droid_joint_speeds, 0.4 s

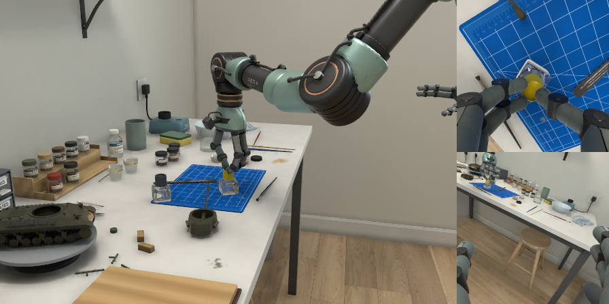R joints 13 38 51 120 -90 -38, 497 -358 899, 36 92 -14, 90 -30 33, 126, tips 0 -75 146, 12 74 147, -12 74 147. L joints 9 35 88 35 -96 -166, 455 446 821, 1 1 -100, 97 26 1, 7, tips 0 11 142, 12 -14 145, -12 -13 146. Torso joints 744. Camera -452 976 1162, 83 -48 -28, -50 -86 0

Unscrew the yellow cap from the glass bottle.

[-0.01, 0.00, 0.02, 0.00, 0.01, 0.01, 0.00, 0.000, 0.000, 0.000, 0.000, 0.000, 0.000, 0.000, 0.000, 0.000, 0.00, -0.02, -0.05, -0.02, 0.04, -0.03, 1.00, 0.000, -0.006, -0.004, 0.000, 0.006, -0.005, 0.000, 0.005, -0.006, -0.001]
